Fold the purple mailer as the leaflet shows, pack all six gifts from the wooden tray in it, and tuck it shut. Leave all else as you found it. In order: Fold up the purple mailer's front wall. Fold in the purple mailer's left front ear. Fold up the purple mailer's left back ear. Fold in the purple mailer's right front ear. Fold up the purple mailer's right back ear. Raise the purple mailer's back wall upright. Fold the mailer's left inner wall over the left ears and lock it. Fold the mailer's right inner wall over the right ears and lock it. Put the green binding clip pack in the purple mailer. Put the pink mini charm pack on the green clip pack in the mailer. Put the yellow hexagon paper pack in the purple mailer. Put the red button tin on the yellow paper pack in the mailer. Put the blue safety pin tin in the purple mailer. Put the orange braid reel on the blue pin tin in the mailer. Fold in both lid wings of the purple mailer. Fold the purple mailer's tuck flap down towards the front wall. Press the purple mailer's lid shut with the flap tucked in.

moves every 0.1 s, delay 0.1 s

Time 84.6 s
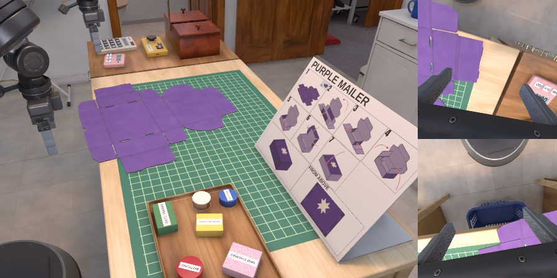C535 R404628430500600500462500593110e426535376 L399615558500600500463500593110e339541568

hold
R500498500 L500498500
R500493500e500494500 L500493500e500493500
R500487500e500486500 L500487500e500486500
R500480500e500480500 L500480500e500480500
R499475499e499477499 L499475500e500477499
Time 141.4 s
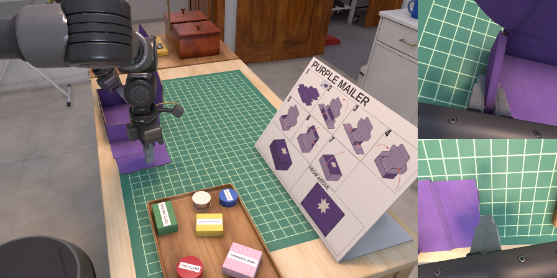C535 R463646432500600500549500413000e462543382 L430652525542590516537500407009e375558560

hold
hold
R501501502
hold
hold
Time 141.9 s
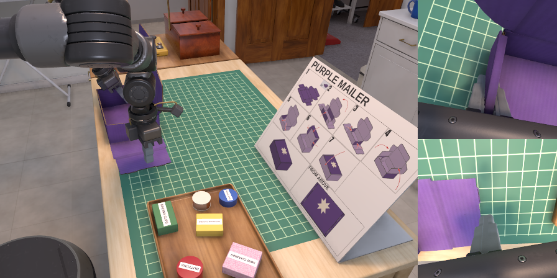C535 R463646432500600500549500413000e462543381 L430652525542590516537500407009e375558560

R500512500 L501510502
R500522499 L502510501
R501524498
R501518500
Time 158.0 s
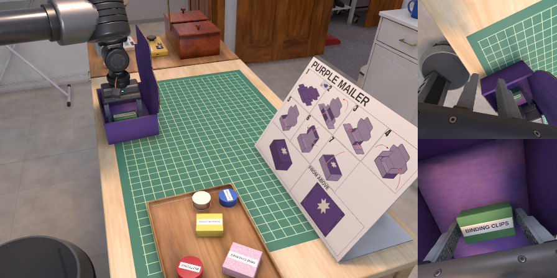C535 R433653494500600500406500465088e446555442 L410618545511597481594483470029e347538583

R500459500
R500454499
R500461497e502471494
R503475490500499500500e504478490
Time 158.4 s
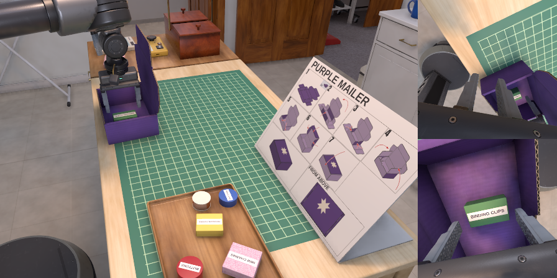C535 R434641494500600500406500465088e447546440 L410618545511597481594483470029e347538583

R508485480500499500497
R514493463500498500500
R519497449500497500500
R523499439500497500496
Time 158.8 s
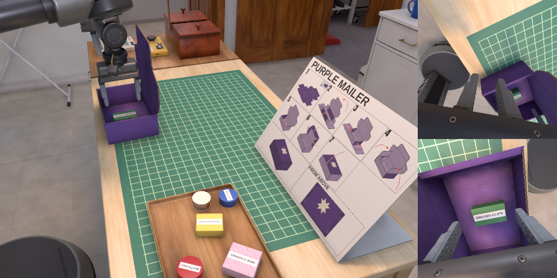C535 R436633487500600500407500463087e451539432 L410618545511597480594483470029e347538583

R524500435499497501495e520495438
R524500434499497501500e515494437
R524500435499496500500
R527500436500495500500
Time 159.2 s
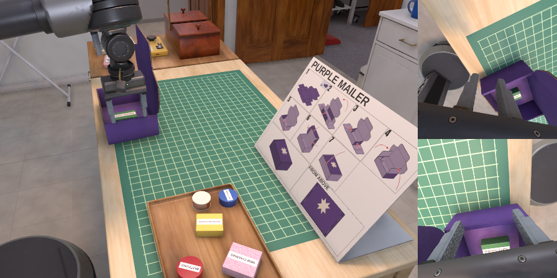C535 R446633461500600500409500459080e460538408 L410618545511597481594483470029e347538583

R529501438500494500500
R534502439500492500500e497499440
R537503442499489500500
R541504444499487500500
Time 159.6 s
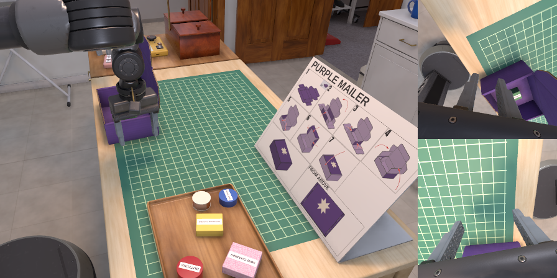C535 R458633436500600501413500451080e461537381 L410618545511597481594483470029e347538583

R542505445500487500500
R543506445500487500500e490501460
R542505446500486500500
R543505446499486499500
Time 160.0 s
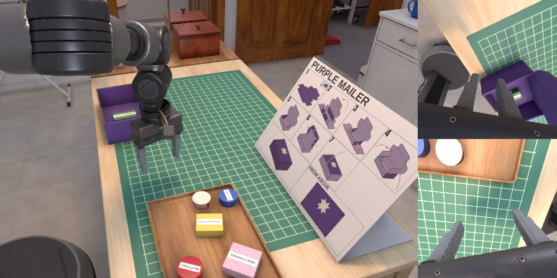C535 R475635414499600501423500437080e458539362 L410618545511597481594483470029e347538583

R543505446499486499500e492511475
R543505446500486499500
R543505445500486499500
R544505446500486499500e500511498
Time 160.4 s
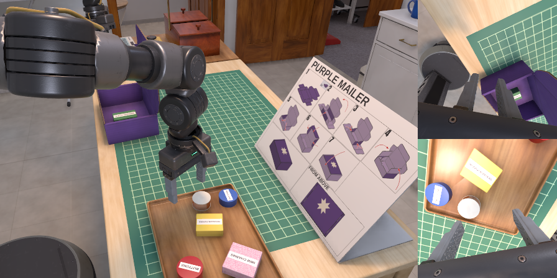C535 R493637392499600500437500423080e455542353 L410618545511597481594483470029e347538583

R543505447499486500500e505514505
R539505451499487500500e507517516
R536505456499489499500e509518523
R530504463500491499500e511521529
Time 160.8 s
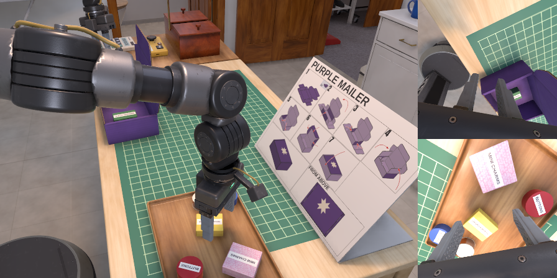C535 R510639371499600500452500412080e456547354 L410618545511597481594483470029e347538583

R524503471500492499500e511522534
R515502483e507516526
hold
hold
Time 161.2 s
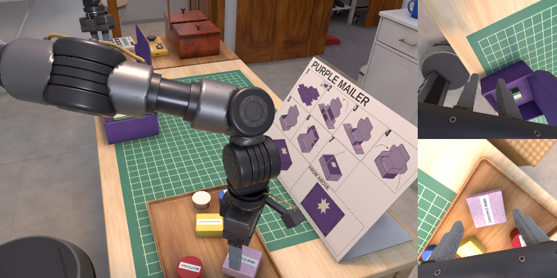C535 R520641358500600501462501408080e460554366 L410618545511597481594483470029e347538583

hold
hold
R499516500
R498530501499500500500 L500500500
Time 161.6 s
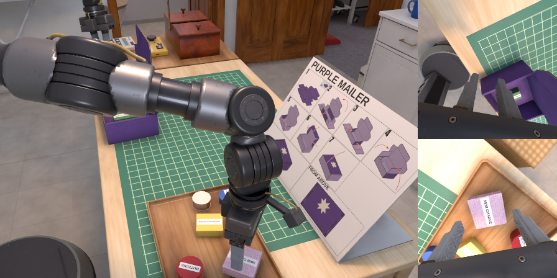C535 R520641358500600500462500408080e460554366 L410618545511597481594483470029e347538583

R497533501
R499524501
R499513500
R499505500
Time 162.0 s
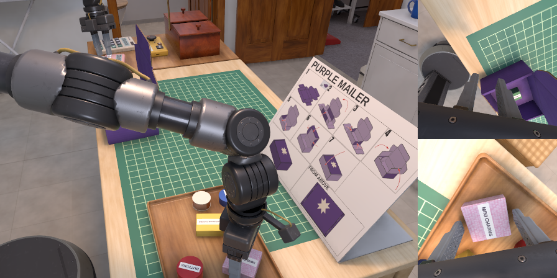C535 R520652359500600500462499408080e460562368 L410618545511597481594483470029e347538583

hold
R500500500500500500476
hold
hold
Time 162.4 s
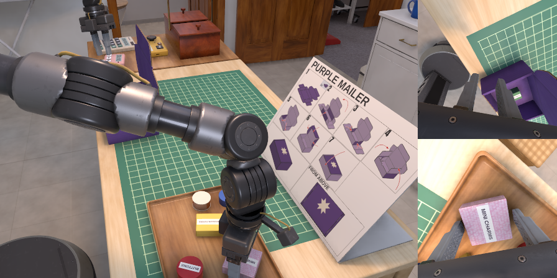C535 R520653359500600500462500408079e460563369 L410618545511597481594483470029e347538583

hold
hold
hold
R499482501500501500490
R497466503
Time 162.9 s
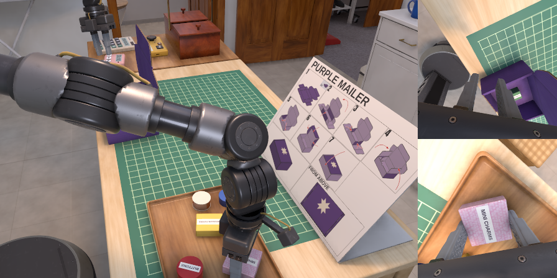C535 R520653359500600500462500408063e460563369 L410618545511597481594483470029e347538583

R491464511500503500500
R482475520500505500500
R473485534500508500500
R466492545501511501500
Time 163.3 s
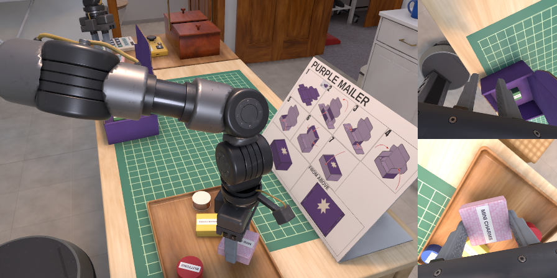C535 R516641363500600499458499409063e458552359 L410618545511597481594483470029e347538583

R460494553501513501500e492492481
R457494557500514501500e496493491 Le500499500
R455494558500514500500e500489500
R455495558500514501500e504493508
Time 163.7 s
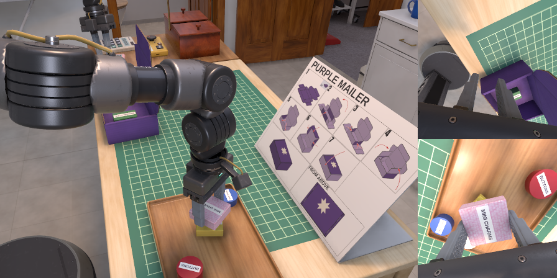C535 R501638382501600499443500418063e454548350 L410617545511597481594483470029e347538583

R455495558501514501500e507489518
R454496558501514501500e509492525
R455495558501514501500e510493529
R455496558500514501500e512493538
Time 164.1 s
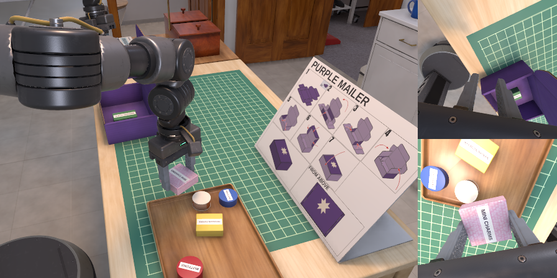C535 R483636405501600499429500430063e456544356 L410617545511597481594483470029e347537583

R455495558500515502500e512489546
R455494559500514501500e511490551
R457497559500513501500e509496554
R459497562500511501500e506493562
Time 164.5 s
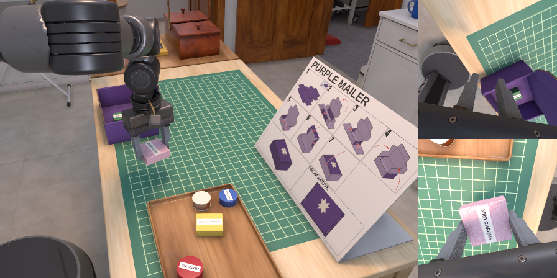C535 R465634428501600499416500446063e461541373 L410618545511597481594483470029e347538583

R465498564500509501500e501489568
R469498565500507500500e496492570
R472499567500505500500e492499568
R473499567501504500500e487503567
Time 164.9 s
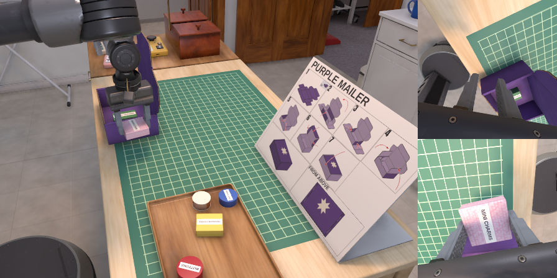C535 R450633453500600499410500457063e461538400 L410618545511597481594483470029e347538583

R475500564501503500500e484504562
R477500561501503500500e480504559
R479500554
R482501546500502500500
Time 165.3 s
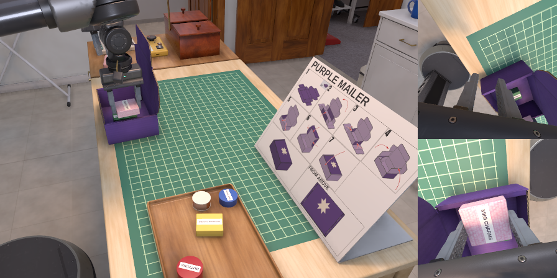C535 R440633479500600499408500462063e454539426 L410618545511597481594483470029e347538583

R488506533500502500500
R492513523
R496523511
R499530504
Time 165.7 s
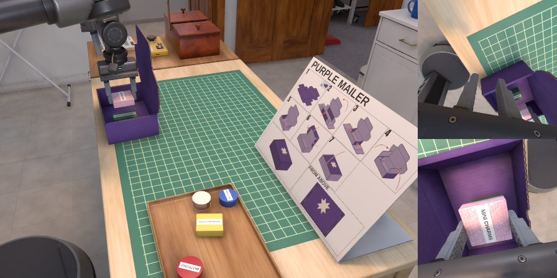C535 R434635494500600499407499464063e447542440 L410618545511597481594483470029e347538583

R500529500
R500521499
R500510500
R500503500501500500513
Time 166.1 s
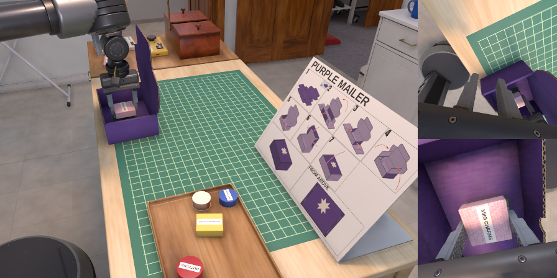C535 R434646495500600499407499464063e446550442 L410618545511597481594483470029e347538583

R500500500
hold
hold
R500497500
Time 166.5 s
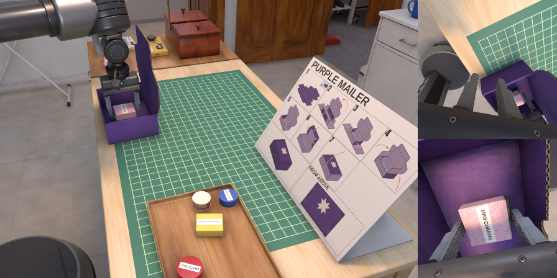C535 R434647495500600500407500464076e446551442 L410618545511597481594483470029e347538583

R500482500
R500467499e501473497
R501465495e502472494
R504474488
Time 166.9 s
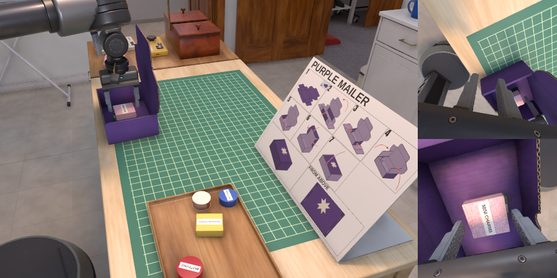C535 R434641495500600500407500464076e447546441 L410618545511597480594483470029e347538583

R510486474499501500500
R516493460
R521499445500502500500
R524499436
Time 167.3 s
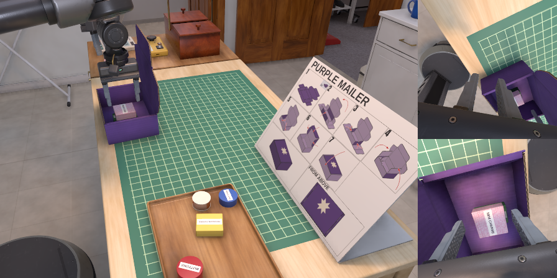C535 R437633486500600499406500465076e452540432 L410618545511597480594483470029e347538583

R525499431500502501500e520495433
R525499433e514495435
R527500433499502500500e510496432
R529501435500503500500e505498432
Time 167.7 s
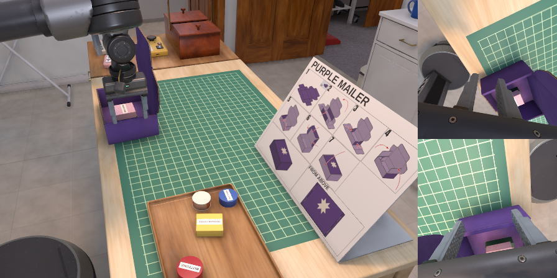C535 R448633459500600500406500467076e460539405 L410618545511597481594483470029e347538583

R533503436500504500500
R537504440500505500500
R542506441499507500500
R545507444499508500500
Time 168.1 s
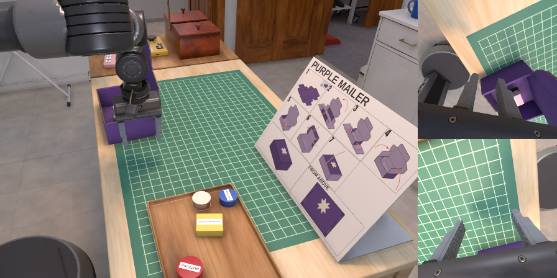C535 R461634434500600500404500472076e461539379 L410618545511597481594483470029e347538583

R545508445499508500500e491504460
R545508445500509500500e491504467
R546507445500509499500e491505470
R545507446500508499500e493504479
